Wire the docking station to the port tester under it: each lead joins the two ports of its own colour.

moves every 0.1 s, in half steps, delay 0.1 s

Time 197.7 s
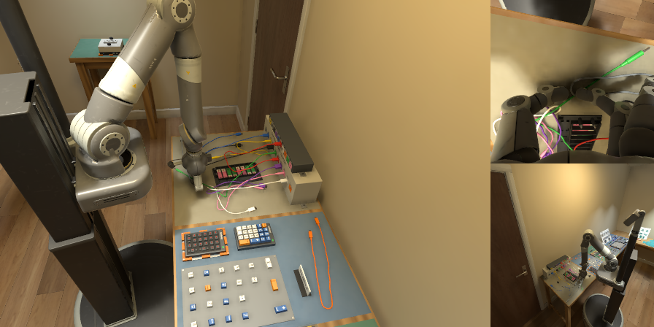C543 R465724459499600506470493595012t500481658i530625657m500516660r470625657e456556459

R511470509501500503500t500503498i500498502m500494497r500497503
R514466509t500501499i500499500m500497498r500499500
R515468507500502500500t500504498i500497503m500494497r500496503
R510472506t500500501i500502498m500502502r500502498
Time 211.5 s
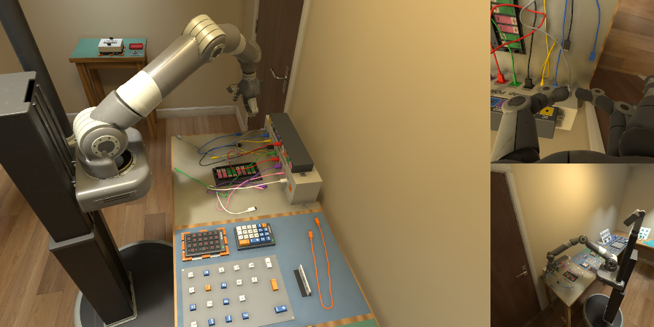C543 R516685539508600499461504592009t500482658i530624657m500515660r470617663e477574457

R400522494500424504500
R397526494500424504500r500505496
R400524494500424504500r500506495
R400522494498424506500
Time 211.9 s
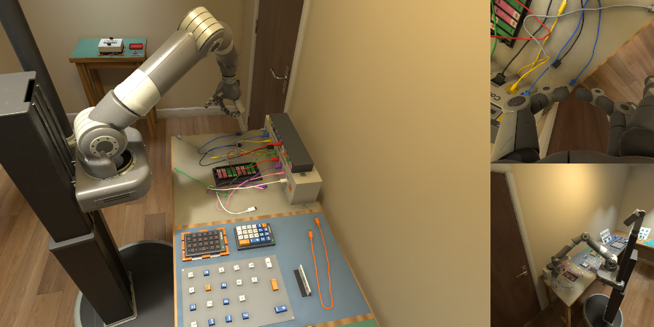C543 R493690538505600503418503557009t500482658i530624657m500515660r470616665e476569453

R399524495498424506500r500505496
R399526495497424505500r500505496
R397524494497424505500r500505496
R396524496498426503500r500504496e499516521
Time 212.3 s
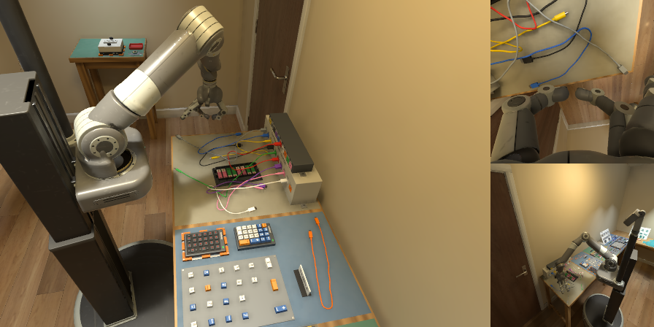C543 R467696536499600502400500493009t500482658i530624657m500515660r470622660e475569455

R399524495498426503500
R404522494496428502500r500503497
R413520495496434502500r500503497
R433516498497450501500
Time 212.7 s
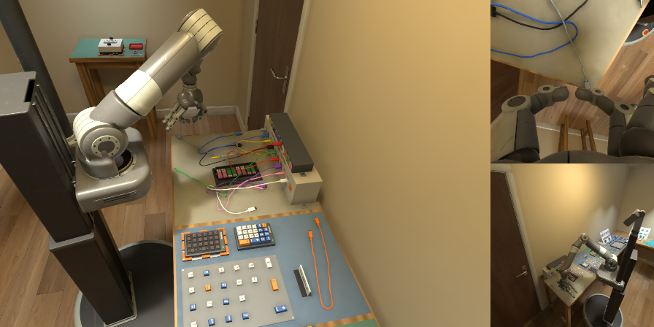C543 R445701534498600499420497440009t500482658i530624657m500515660r470621660e473573461

R456510498499468502500
R478504498499486502500
Rr500503497
R503500499500500500500
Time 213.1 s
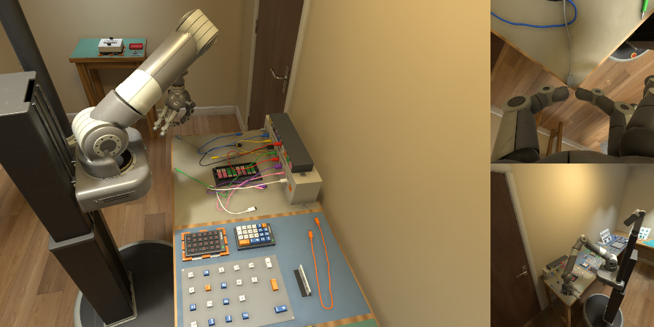C543 R437703534497600497434496425009t500482658i530624657m500515660r470620661e471574464

hold
Rr500503497
R500498500
Rr500503497
Rr500503497
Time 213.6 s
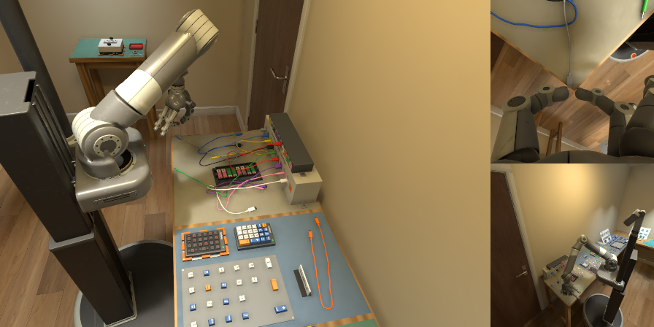C543 R437703534497600497435496425009t500482658i530624657m500515660r470618663e471574464

R500504500r500503497
R500522500
R502544501r500505496
R502566501
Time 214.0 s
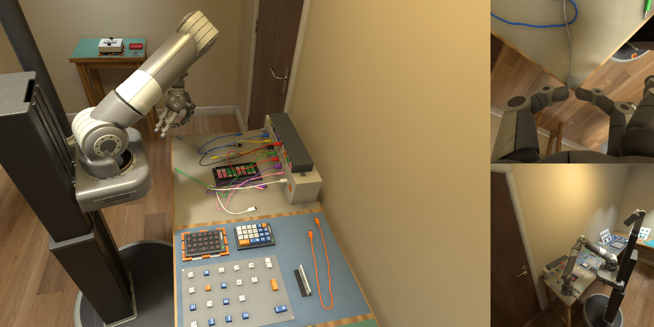C543 R437706534498600497434496425009t500482658i530624657m500515660r470616665e472575465

R502578501501500498500r500506495e510550530
R500578500r500505496e508550529
R500566500r500504496
R501546498r500503497
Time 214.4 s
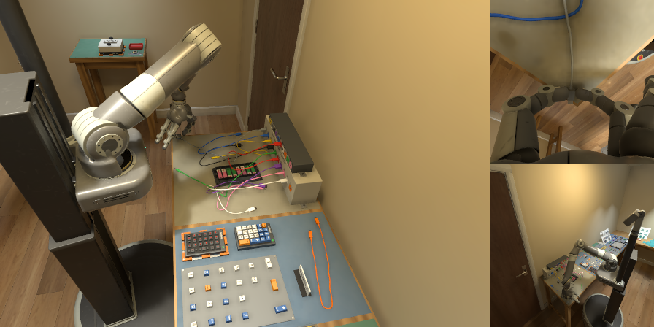C543 R437723534498600497435496425009t500482658i530624657m500515660r470622660e473585472

R498526499
R500510500
hold
hold
Rt500504500m500495500
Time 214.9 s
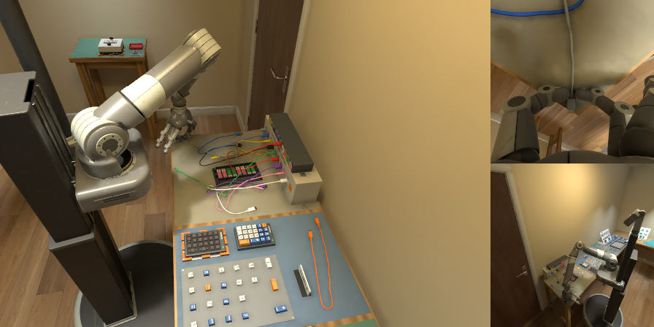C543 R437728534498600497435497424009t500483657i530624657m500515660r470624657e473590474

hold
Rm500495500
Rt500504501m500495500
Rt500502499i500500501m500495497
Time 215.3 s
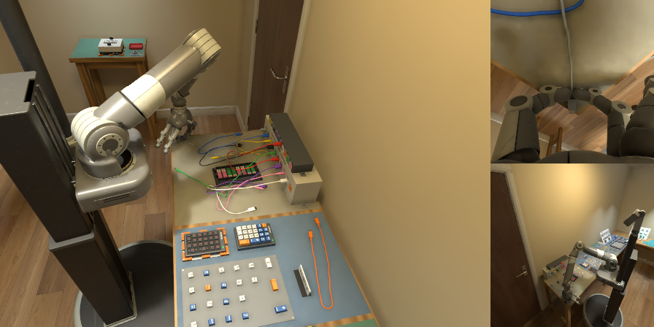C543 R437728534498600497435497424001t500486658i530624657m500511660r470624657e473590474

Rt500510494i500496503m500482489r500495505
Rt500512493i500493506m500480487r500493506
Rt500509495i500493506m500484491r500493506
R500496500t500507497i500494505m500488494r500494505
R500486500t500505498i500493505m500492496r500496503
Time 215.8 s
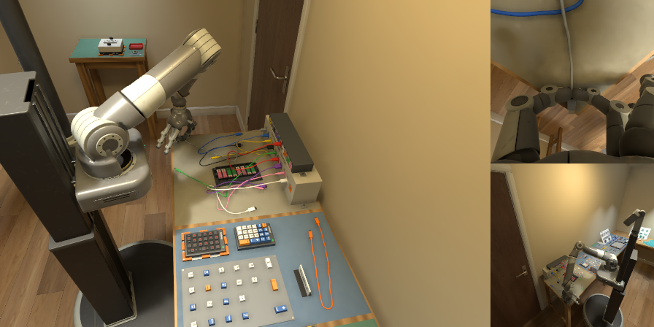C543 R437728534498600497435497424000t500487657i530619662m500508659r470618662e473590474

R500468500t500503499i500495503m500495498r500499501
R500446500i500499500r500502498
R503428499500502500500i500503498
R504416500500508500500i500504498r500503497
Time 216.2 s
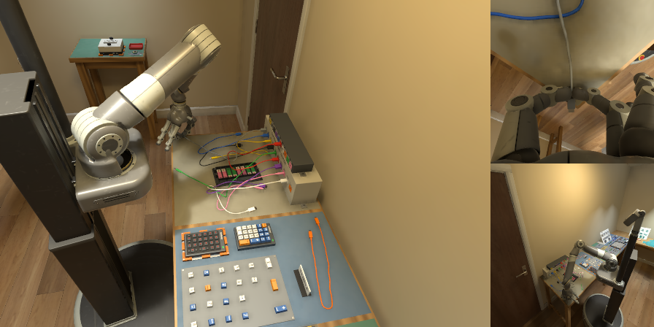C543 R437721534498600498434497424000t500487658i530612666m500509661r470617664e473585472

R512408503499522502500
R525402506499542502500e498448454
R532400509500554500500i500501499r500507495e494448454
R535398508500558500500
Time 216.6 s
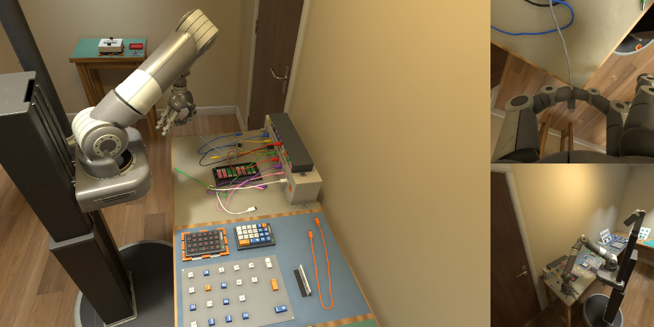C543 R440701535497600498422497438000t500487658i530617664m500509661r470614666e472572463

R534398510499558502500
R534398510499558502500
R541406507498558499500r500499500
R552416504498560499500
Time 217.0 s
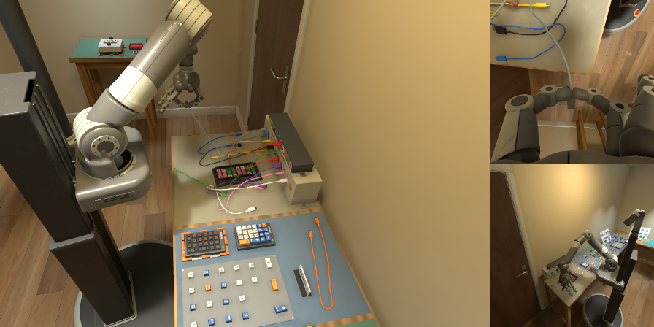C543 R448678537496600500403496478000t500487658i530618663m500509661r470620661e468560453

R569440499500560500500r500498501
R592474489500560500500
R604498481499560502500e521506478
R607502480499558502500
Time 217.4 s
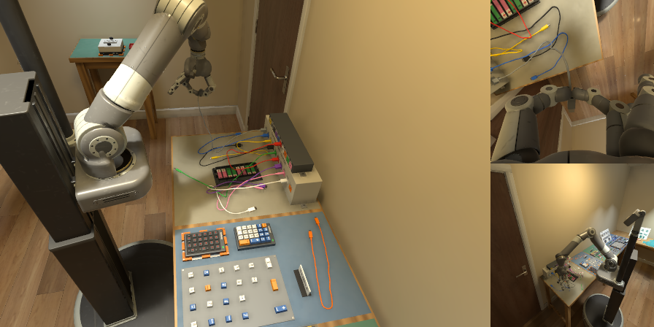C543 R463665537497600501403497524000t500487658i530618663m500509661r470618662e465554446

R607506480500558500500
R601514479501560498500
R594530474501560498500
R589548471498560499500
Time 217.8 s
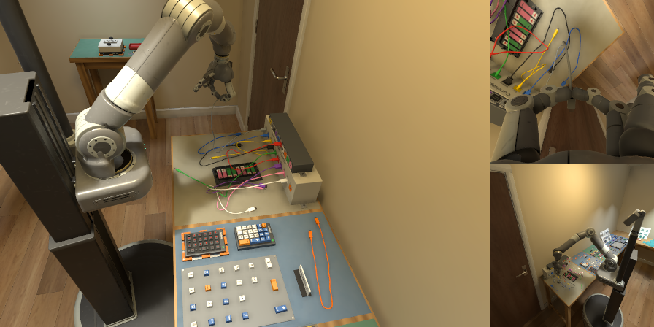C543 R487666533497600503425496566000t500487658i530618663m500509661r470618662e470557442

R583558470500560500500
R581560469501560498500
R582552467501550498500
R580544468501532498500
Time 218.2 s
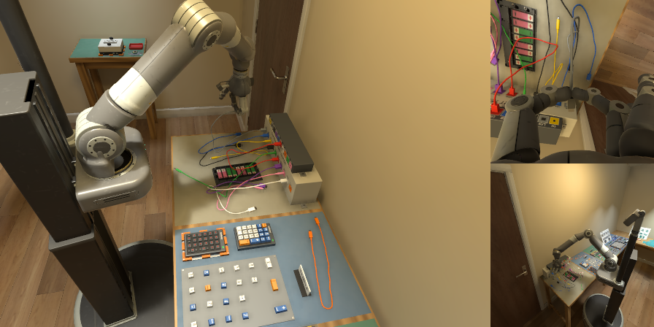C543 R506678526498600503463496593000t500487658i530618663m500509661r470618662e476562443

R572536472501516498500
R561530479e530532493
R545528488e525532497
R531528496e518528505
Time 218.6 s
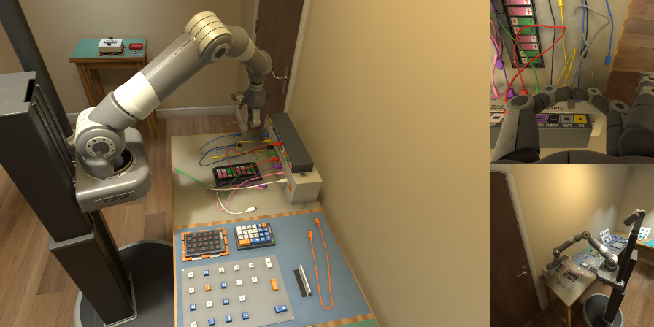C543 R522687520499600504478496598000t500487658i530618663m500509661r470618662e483570441

R516522501498500499500e510518506
hold
R500500500
hold
